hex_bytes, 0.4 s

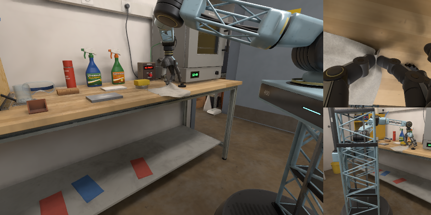R 51 159 1121, 3 100 8, 68 -8 73, 0, tips 0 -15 175, 30 94 176, 0 8 176, -30 95 177. Camera 1053, 0 30 95, 100 0 0

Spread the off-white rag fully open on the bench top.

9338AF85F8357B47C8FFF800800800800800800800800800800800800
